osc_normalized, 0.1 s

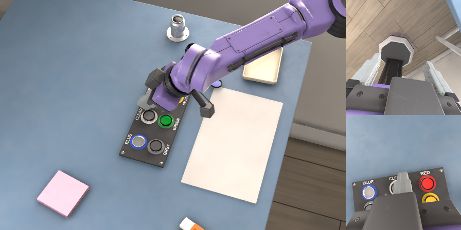R 675 -526 29, 43 -37 -82, -64 -77 1, 0. L 405 -41 171, 0 0 -100, 0 -100 0, 94. Camera 874 168 1077, -19 -51 -84, -93 37 -1

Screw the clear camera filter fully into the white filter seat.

[-0.020, 0.030, -0.005, 0.000, 0.000, 0.001, 1.00, 0.000, 0.001, 0.000, 0.000, 0.000, 0.001, -1.00]
